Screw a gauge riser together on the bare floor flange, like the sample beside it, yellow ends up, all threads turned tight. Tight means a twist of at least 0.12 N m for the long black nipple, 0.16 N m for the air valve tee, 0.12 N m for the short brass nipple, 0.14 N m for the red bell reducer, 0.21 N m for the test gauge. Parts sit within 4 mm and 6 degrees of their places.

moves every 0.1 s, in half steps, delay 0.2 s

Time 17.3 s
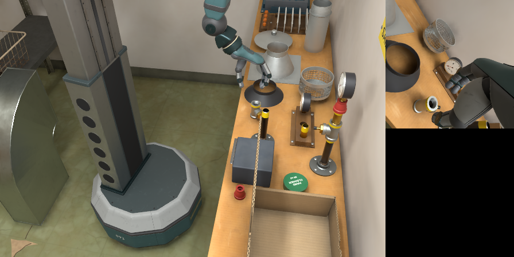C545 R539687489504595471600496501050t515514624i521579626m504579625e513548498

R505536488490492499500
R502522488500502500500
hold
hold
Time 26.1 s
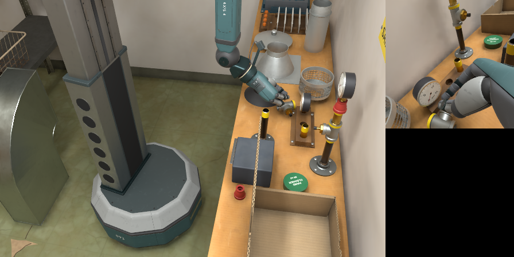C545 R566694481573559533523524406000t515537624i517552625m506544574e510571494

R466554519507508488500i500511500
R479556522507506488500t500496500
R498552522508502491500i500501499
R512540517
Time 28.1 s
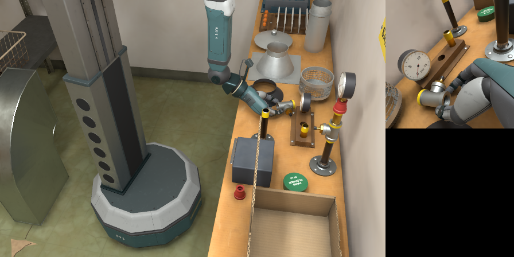C545 R562711488581548534522529407015t515526624i515568625m506544569e505593500

R501500498498496509500
R500498497494492523500m500500497
R497494495492486532500
R494494495491482539500m500501498
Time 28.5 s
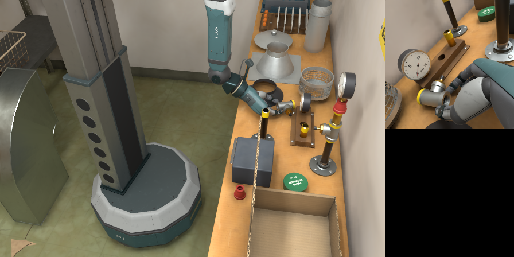C545 R562712488579550534522529407015t515526624i515568625m506544566e505591500

R494494492489478541500
R492494491488474539500
R491494489486470538500
R489496488488466537500
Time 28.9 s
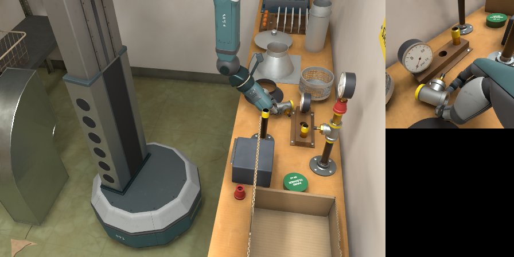C545 R561711487558572539526529408016t515526624i515568625m506545563e509580497

R489496485485462534500
R487496484484456531500
R484498482484454528500
R483498480484452526500
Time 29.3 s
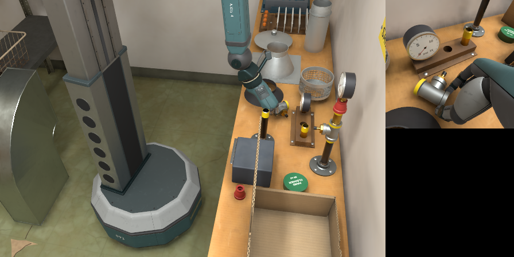C545 R557711484525588541542529414016t515526624i515568625m506545563e510572495

R483498480482448522500
R483498480482446519500
R481500482483450514500
R483500483485454511500
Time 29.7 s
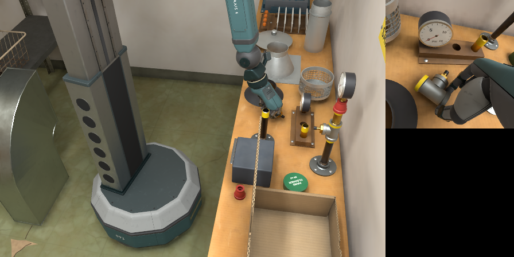C545 R552711480494594533565529430016t515526624i515568625m506545563e509570492

R489500488491470508500
R497500495496488505500t500510498i502490498
Rt500505499i501496499
Rt500499500i500501500
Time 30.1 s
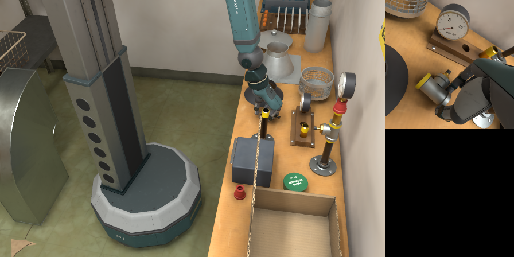C545 R548711476477596518582529451016t516526624i515568625m506545563e509569490

Rt500498500i499503500
Rt501496500i500504500
Rt501492500i500508500m500499504
Rt500493500i500506500m500500506
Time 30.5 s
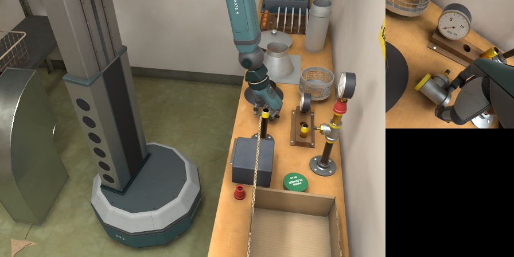C545 R548711476476595518583530452018t515524625i515570625m506545563e509569490

Rt500496500i500503500m500500506
Ri500501500m500500506
R498488499498500499500t500499500i500501500m500499505
R497472497m500499504
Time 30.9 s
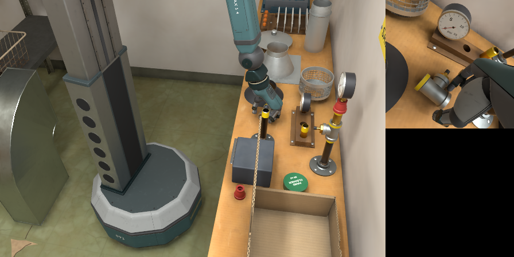C545 R548711476476595518583530452028t516517625i515576625m506544568e509569490

R502458504498504490500
R506454515497508482500
R510464529495508472500
R517480543494508464500
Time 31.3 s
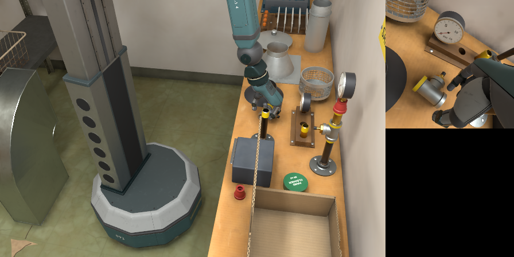C545 R548706476480596517583526451029t515516625i515577625m506543574e509563490

R519496542497506466500
R518506538498502477500
R512508526500500487500
hold
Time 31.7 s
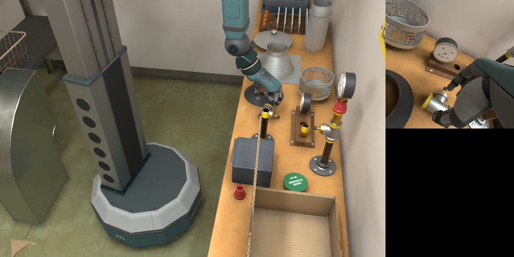C545 R552700483503599514583505445029t515516625i515577625m506543574e511561494

hold
hold
R502514501499498502500
R502528504499496502500
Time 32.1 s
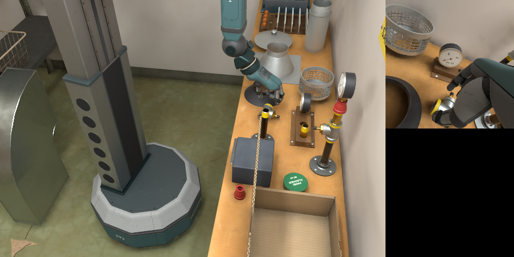C545 R554701487509599514584500445029t515516625i515577625m506543574e512563497

R500532503499496502500
R499530502
R499524502
R500518500
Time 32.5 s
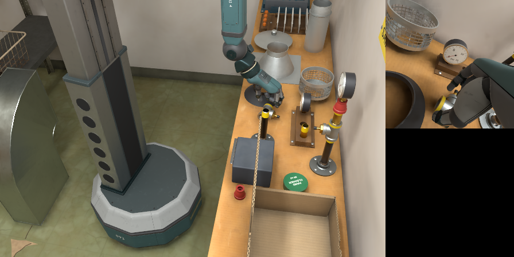C545 R554706487508599513585500447029t515516625i515577625m506543574e512567497

R500514500
R500508500t500505500i500495500
hold
Rt500505500i500495500
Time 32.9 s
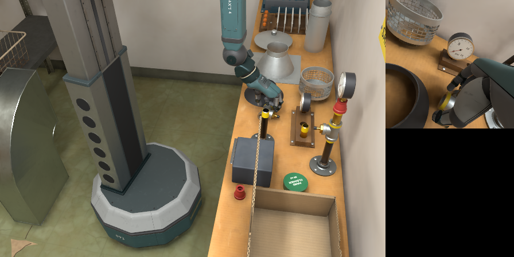C545 R554710487507599513585501447029t515516625i515577625m506543574e511572497

Rt500505500i500495500
Rt500504500i500495500
Rt500504500i500495500
Rt500505500i499500500
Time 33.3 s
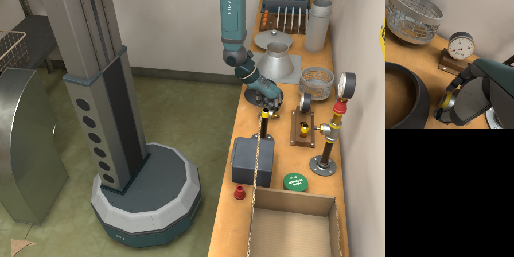C545 R554711487507599513585501447021t516522625i515572625m506543574e511572498

Rt500503499i500497499
Rt500506498i501493498m500500498
Rt500509497i502488497m500500497
Rm500500497
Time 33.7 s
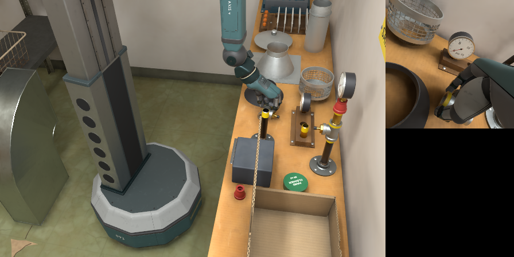C545 R554711487507599513585501447017t516525625i515570626m506543574e511572498

Rm500500497
Ri501491498m500500497
Rm500500497
Rt501510498m500500497
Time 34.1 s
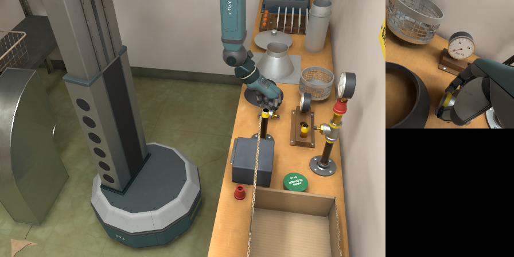C545 R554711487507599513585501447016t515525624i516568625m506543571e511572498

R498498499
R498488496500502500500m500500497
R496478489501506498500
R494474482504512495500
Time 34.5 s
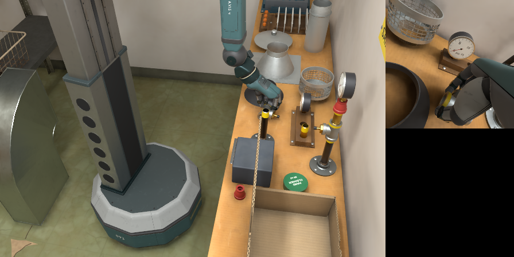C545 R554711487507599513585501447016t516525624i516568625m506544567e511572497

R491470477508518494500m500501498
R486472473509522492500
R483478470511526491500
R477484468513530487500
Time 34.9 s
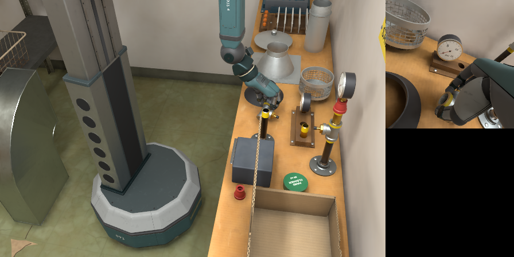C545 R553706484512598516580500440016t516526624i516568625m506544564e511567495

R473488467516534484500
R466496472517536480500
R464502475516538477500
R466506482515534476500
